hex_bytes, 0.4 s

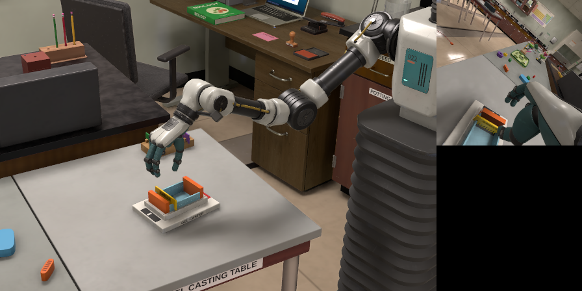R -130 913 1537, -10 99 -11, -76 -15 -63, 48, tips 15 15 124, 24 78 126, 7 78 126, -10 41 63, -22 40 57. Base. Camera 1058, 1 48 88, 100 -1 0

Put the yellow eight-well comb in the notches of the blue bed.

80B8286BA8008008007BE8008008008008008008008008008018008217FA7FE828800800800
